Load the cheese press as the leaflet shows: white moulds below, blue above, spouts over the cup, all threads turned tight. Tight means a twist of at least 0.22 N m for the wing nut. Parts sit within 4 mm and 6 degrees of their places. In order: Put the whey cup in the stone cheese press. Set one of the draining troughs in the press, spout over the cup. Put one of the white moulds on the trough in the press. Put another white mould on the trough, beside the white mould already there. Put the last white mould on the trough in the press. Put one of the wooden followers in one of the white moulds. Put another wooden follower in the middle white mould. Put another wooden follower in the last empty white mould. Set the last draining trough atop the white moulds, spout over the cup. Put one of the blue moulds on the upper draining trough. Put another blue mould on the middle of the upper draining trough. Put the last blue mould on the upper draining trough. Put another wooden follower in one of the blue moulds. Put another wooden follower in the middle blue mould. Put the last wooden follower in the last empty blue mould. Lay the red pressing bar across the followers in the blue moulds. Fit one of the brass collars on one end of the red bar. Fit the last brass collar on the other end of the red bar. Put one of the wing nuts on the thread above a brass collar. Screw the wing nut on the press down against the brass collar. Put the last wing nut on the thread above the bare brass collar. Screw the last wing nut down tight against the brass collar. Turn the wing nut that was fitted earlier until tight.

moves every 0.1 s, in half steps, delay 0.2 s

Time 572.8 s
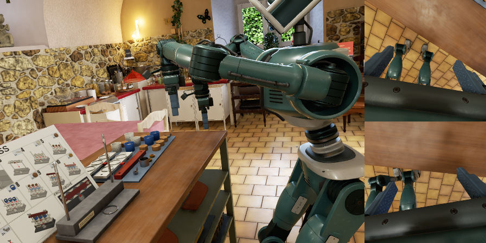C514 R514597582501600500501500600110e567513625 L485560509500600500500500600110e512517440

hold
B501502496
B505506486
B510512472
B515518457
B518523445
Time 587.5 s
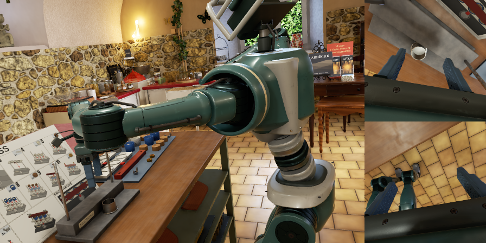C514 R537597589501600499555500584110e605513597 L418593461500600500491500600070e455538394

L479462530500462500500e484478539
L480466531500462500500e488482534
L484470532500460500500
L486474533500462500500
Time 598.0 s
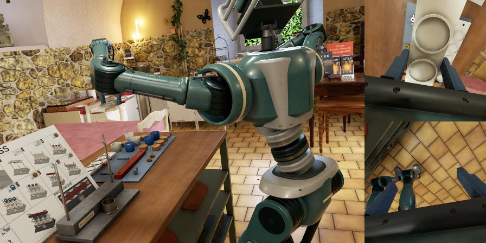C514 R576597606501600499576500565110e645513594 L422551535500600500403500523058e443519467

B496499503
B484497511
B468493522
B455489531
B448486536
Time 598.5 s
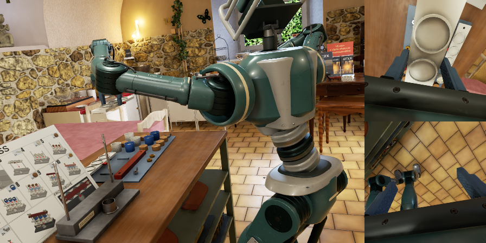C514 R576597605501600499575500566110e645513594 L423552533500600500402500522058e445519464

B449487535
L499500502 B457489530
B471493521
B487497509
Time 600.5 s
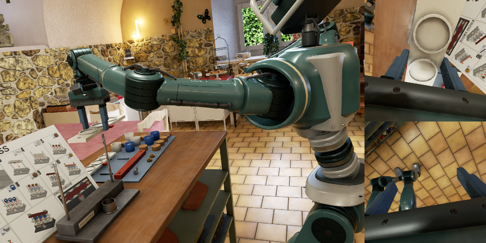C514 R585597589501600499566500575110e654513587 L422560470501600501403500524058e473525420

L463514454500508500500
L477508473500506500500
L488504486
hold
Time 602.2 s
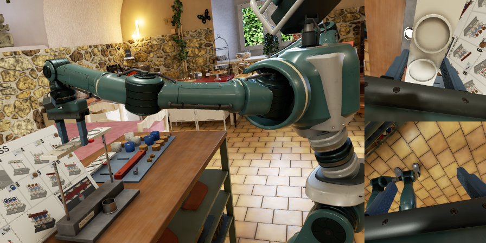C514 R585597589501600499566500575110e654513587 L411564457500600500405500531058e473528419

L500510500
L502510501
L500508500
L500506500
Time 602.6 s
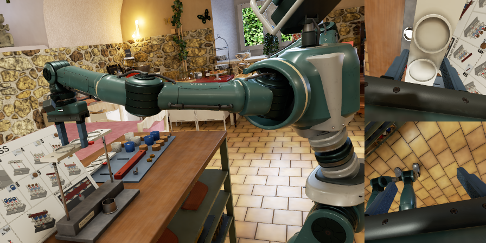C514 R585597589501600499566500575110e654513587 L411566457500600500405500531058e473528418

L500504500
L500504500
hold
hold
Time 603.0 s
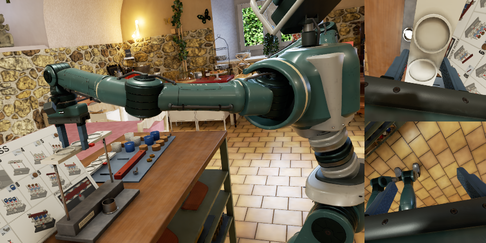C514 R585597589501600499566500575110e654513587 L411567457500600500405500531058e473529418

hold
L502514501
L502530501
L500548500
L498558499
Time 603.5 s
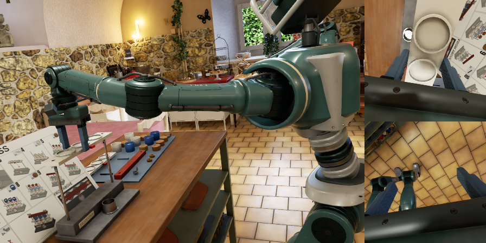C514 R585597589501600499566500575110e654513587 L411570457500600500405500531058e473529417

L500570500e500518489
L500576500
L500578500
L500580500
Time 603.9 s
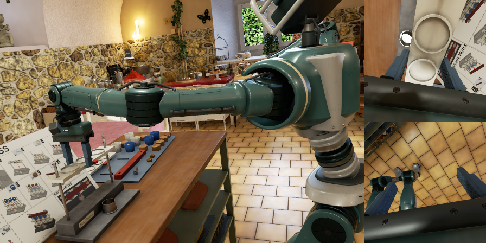C514 R585597589501600499566500575110e654513587 L411583457500600500405500531058e473534415

L500578500
L500578500
L500564500
L502550501
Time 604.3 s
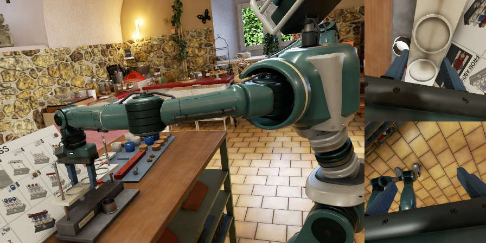C514 R585597589501600499566500575110e654513587 L411597457500600500405500531058e473539414

L500532500
L500522500
L500512500
L500506500
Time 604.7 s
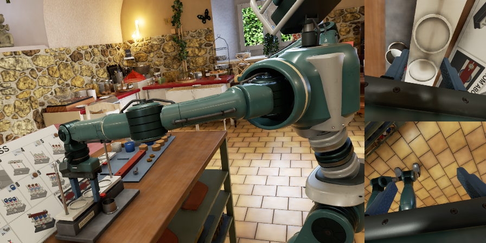C514 R585597589501600499566500575110e654513587 L411609457500600500405500531058e473543415

L500502500
hold
hold
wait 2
L500500500498500499510
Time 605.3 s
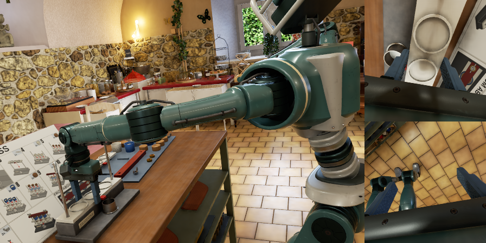C514 R585597589501600499566500575110e654513587 L411611457500600501405500531058e473544415

L500500500498500499508
hold
hold
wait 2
L501480498
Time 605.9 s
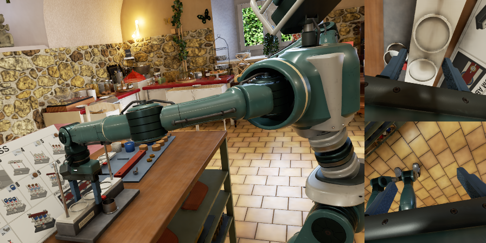C514 R585597589501600499566500575110e654513587 L411611457500600500405500531066e473544416

L502458496
L507436490499500502500
L515424480497500501500
L526416465495500502500
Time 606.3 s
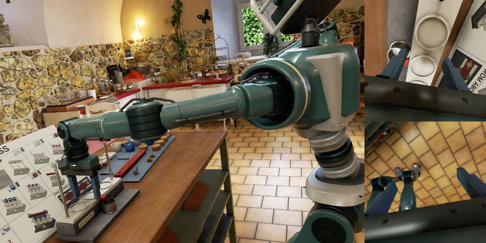C514 R585597589501600499566500575110e654513587 L411607456500600500405500531066e473542415

L533416453492500503500
L533420447490500502500
L533422442491500501500
L526432433488500502500
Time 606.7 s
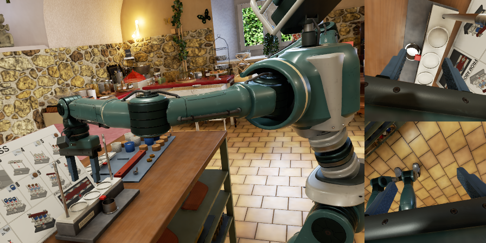C514 R585597589501600499566500575110e654513587 L417588448498600496405499531066e476537406

L517440420488500503500
L494448417485500505500
L471452420485500505500
L461454433486500503500e495478511
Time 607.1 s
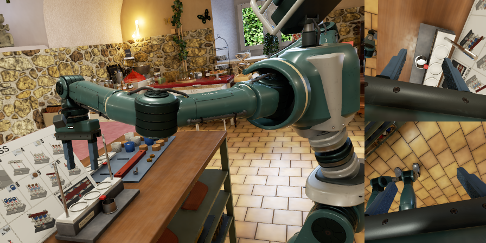C514 R585597589501600499566500575110e654513587 L422575436496599489405500531066e481535396

L461456449486500503500
L472464469490500502500
L482476481493500501500
L491488490
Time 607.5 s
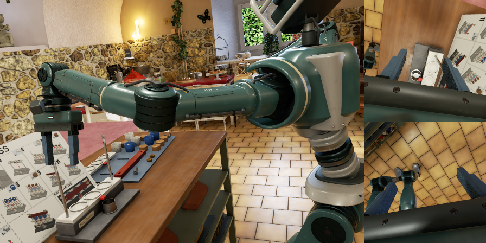C514 R585597589501600499566500575110e654513587 L415565422493598480405500531066e481532397

hold
hold
hold
hold
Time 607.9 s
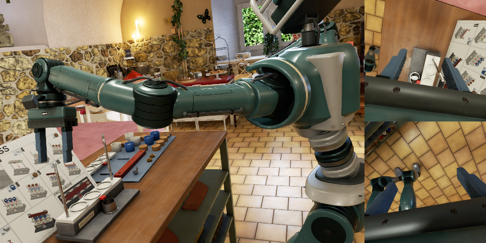C514 R585597589501600499566500575110e654513587 L413562419493597477405501531066e480531399

hold
hold
L497502501
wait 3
B501500499
B504499494
L500500500 B509498483
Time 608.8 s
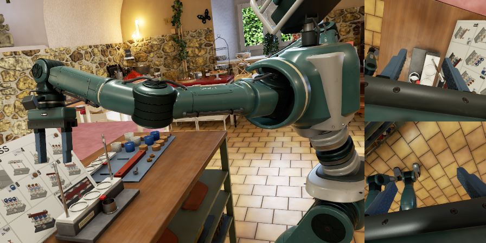C514 R585597589501600499566500575110e654513587 L412563419493597477405501531066e480531399

B516496469
B522494457
B528492446
B532491438
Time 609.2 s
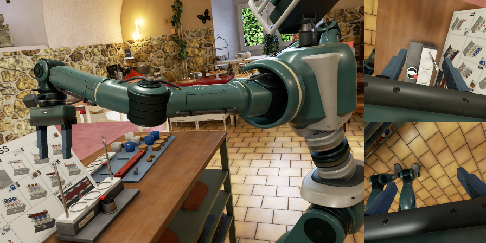C514 R588597592501600500569500572110e657513587 L408563430492597477407500535066e475531407

B536490431
B539489424
B540488422
B541487420
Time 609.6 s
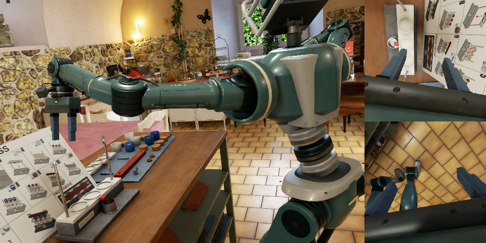C514 R603597603500600499581500559110e670513586 L397563475488597479414501551066e459531441

B540487422
B538488425
B536490430
B532491438
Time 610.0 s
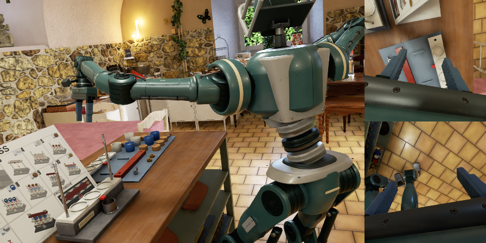C514 R624597613500600499592500539110e686513581 L395563536484597482428501569066e447531488

B527493446
B522494458
L499498497502500501500 B516496470
L499500497 B509498482
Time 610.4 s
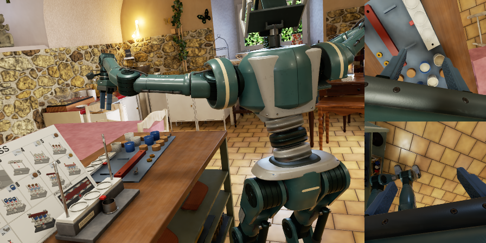C514 R643597618500600499598500521110e697513575 L403563584480597485442501582066e446531528

hold
hold
hold
hold
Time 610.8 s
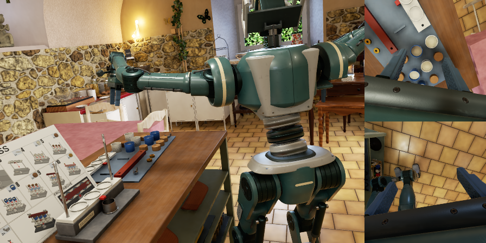C514 R649597618500600499599500515110e701513572 L408562600479597487447500585066e447531540

hold
L497518503
L491540505
L488562508
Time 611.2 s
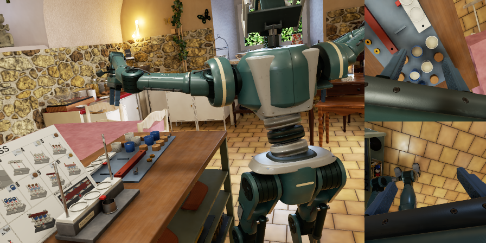C514 R649597618500600499599500515110e701513572 L408562599479597487447500585066e447531540

L487574510
L486586512
L484592513
L484594513
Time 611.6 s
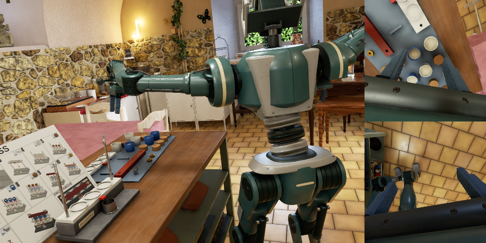C514 R649597618500600499599500515110e701513572 L406572600479597487447500585066e446534540

L484592513
L486582512
L489568511
L491548507
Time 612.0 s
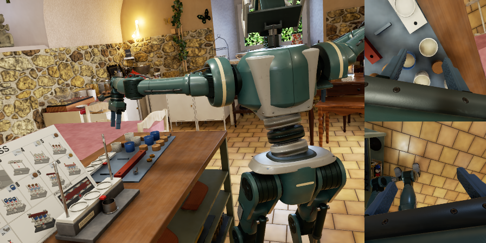C514 R649597618500600499599500515110e701513572 L402593603479597487447500585066e447538543

L493530506
L497514503
hold
hold
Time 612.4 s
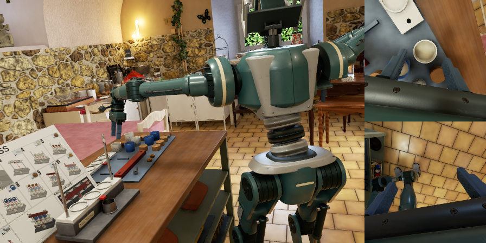C514 R649597618500600499599500515110e701513572 L400604605479597487447500585066e448542547

L500500500
hold
hold
L501500498
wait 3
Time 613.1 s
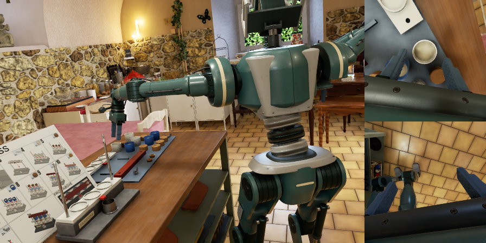C514 R649597618500600499599500515110e701513572 L400605605479597487447500585066e448542547

L495512496500500500497
L490526493
L492536494
L496536498
L500530500
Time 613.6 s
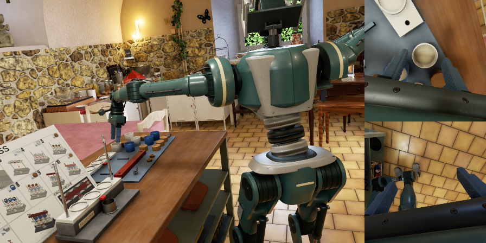C514 R649597618500600499599500515110e701513572 L399607604479597487447500585063e448543547

L500524500
L500516500
L500510500
hold
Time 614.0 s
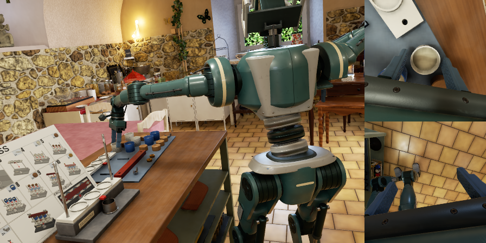C514 R649597618500600499599500515110e701513572 L399614603479597487447500585063e448545548

L500502500
hold
hold
L500500500500500500479
hold
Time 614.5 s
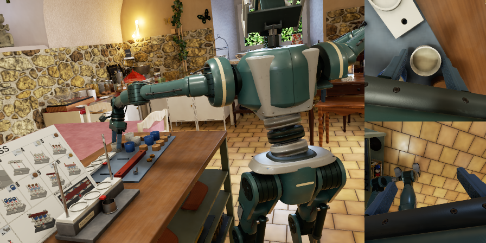C514 R649597618500600499599500515110e701513572 L399615603479597487447500585063e448545548

hold
hold
hold
hold
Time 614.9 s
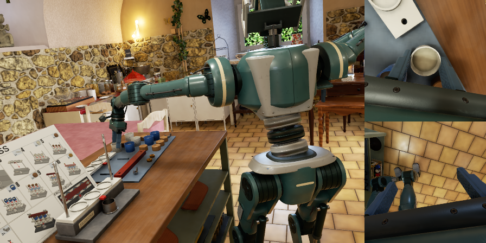C514 R649597618500600499599500515110e701513572 L399615603479597487447500585050e448545548

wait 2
L500476500
L500452500
L500426500
Re500500500 L500410500e498466490
L498396499
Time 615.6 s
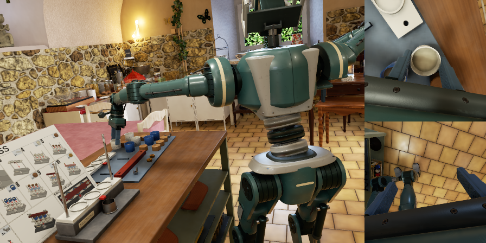C514 R649597618500600499599500515110e701513572 L399609603479597487447500585050e448544547

L501390498
L500386500
L500386500
L500388500
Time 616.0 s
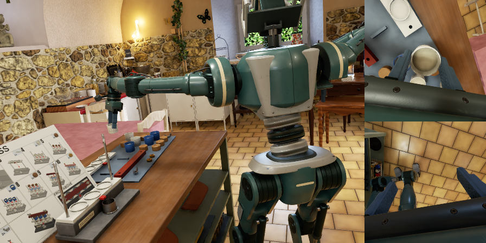C514 R649597618500600499599500515110e701513572 L399587603479597487447500585050e447537545

L500386500
L500386500
L503388497
L523402486
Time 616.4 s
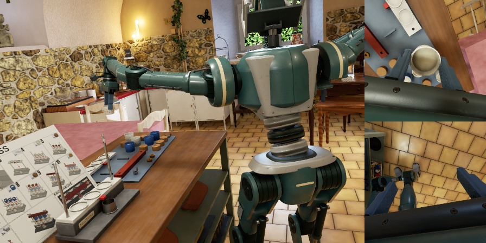C514 R649597618500600499599500515110e701513572 L399567603480597487447500585050e449530548

L543424470e494474463
L554454460e486482431
L560484456e484486419
L557502463e488490430
